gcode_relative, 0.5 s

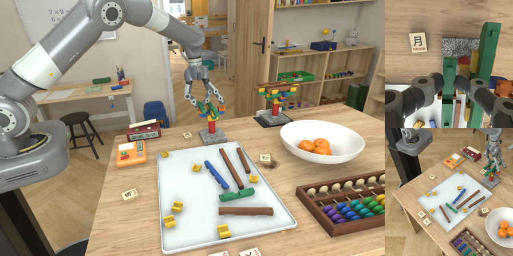R 722 141 184, 5 -2 -100, 96 -27 5, 10, tips 0 -18 175, 30 106 172, 0 15 177, -30 99 175. Base. Camera 276 -743 552, 37 81 -45, 89 -44 -7

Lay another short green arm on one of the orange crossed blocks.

G91 G1 X-0.3 Y-0.1 Z-4.8 A0.0 B0.0 C0.5 S0.0
M100 (thumb) 0.0 -17.2 6.6
M100 (index) 0.0 -1.5 1.7
M100 (middle) 0.0 26.2 11.7
M100 (ring) 0.0 0.8 0.0
